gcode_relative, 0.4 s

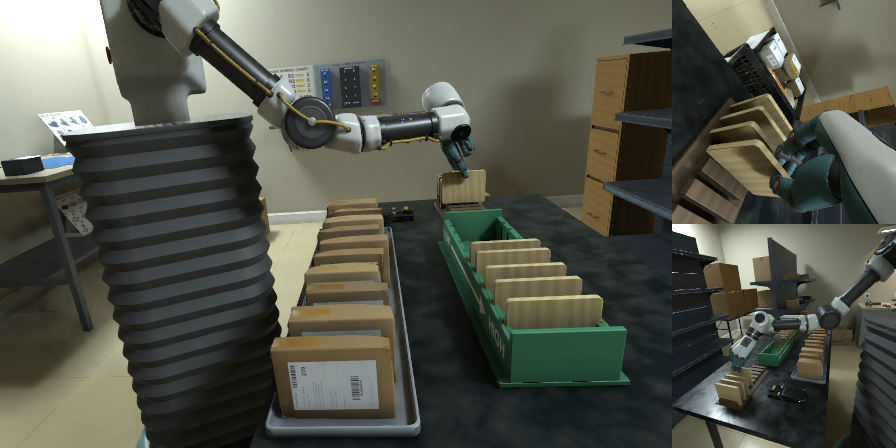R 646 -185 860, 40 -14 -91, 44 90 6, 3, tips 15 38 124, 23 56 125, 6 56 125, -9 40 60, -21 40 55. Base. Camera -19 -1054 1093, 32 89 -31, 93 -36 -9

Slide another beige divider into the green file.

G91 G1 X-29.4 Y-50.7 Z44.1 A0.0 B0.0 C0.0 S0.0
M100 (thumb) -1.0 -1.3 1.2
M100 (ring) -1.0 -0.1 -1.5
M100 (little) -0.2 0.2 -1.4
